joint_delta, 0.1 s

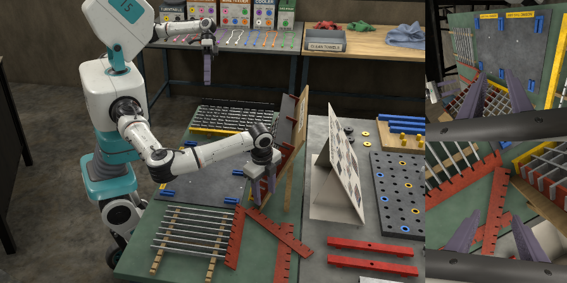R joints 82 89 -71 83 -87 93 -114, 404 -583 156, 14 7 -99, 94 32 15, 59. L joints 108 35 -93 79 145 -84 21, 450 43 305, -30 -64 -71, 30 64 -71, 34. Torso joints 369. Base. Camera -151 -1536 1082, 31 78 -54, 93 -38 -2

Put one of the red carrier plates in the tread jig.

R470435482377462488442500 L500499500499500499499500 B500500500
